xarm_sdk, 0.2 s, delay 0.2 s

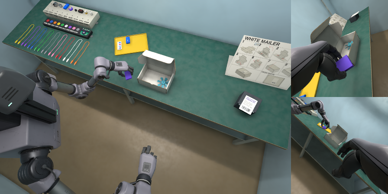R 492 -282 251, 13 28 -95, 39 87 31, 51, tips 16 14 124, 23 79 125, 5 80 125, -11 40 66, -27 38 59. L 496 294 142, 20 -1 -98, -98 4 -20, 40, tips 14 -17 124, 23 -72 125, 5 -71 125, -12 -43 56, -28 -40 51. Base. Camera 563 -327 1109, 1 39 -92, 96 -26 -10
right.set_servo_cartesian([491.5, -282.0, 251.4, 162.1, 0.1, 155.9])
right.set_gripper_position(450)
right.move_thumb(15.6, 13.8, 124.2)
right.move_index(23.4, 79.2, 125.0)
right.move_middle(5.0, 79.9, 125.4)
right.move_ring(-11.3, 40.2, 65.7)
right.move_little(-27.1, 37.8, 59.2)
left.set_servo_cartesian([495.6, 294.4, 141.6, -168.5, 0.0, -92.6])
left.set_gripper_position(352)
left.move_thumb(14.1, -16.8, 124.2)
left.move_index(22.7, -71.7, 125.2)
left.move_middle(5.0, -71.2, 125.2)
left.move_ring(-11.8, -42.9, 56.0)
left.move_little(-27.7, -39.8, 51.2)
base.move(0.0, 0.0, 0.0)

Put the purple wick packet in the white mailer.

right.set_servo_cartesian([492.0, -282.0, 251.5, 162.1, 0.1, 155.9])
right.set_gripper_position(452)
right.move_thumb(16.1, 14.1, 124.9)
right.move_index(23.6, 79.5, 125.1)
right.move_ring(-11.3, 40.3, 65.6)
right.move_little(-27.4, 37.7, 59.2)
left.set_servo_cartesian([569.1, 275.4, 128.6, -170.3, -0.1, -95.8])
left.set_gripper_position(222)
left.move_thumb(15.6, -31.8, 122.1)
left.move_index(22.7, -64.7, 124.0)
left.move_middle(5.0, -63.6, 123.1)
left.move_ring(-11.6, -42.5, 56.0)
left.move_little(-27.5, -39.9, 51.2)
base.move(0.2, 0.0, 0.0)
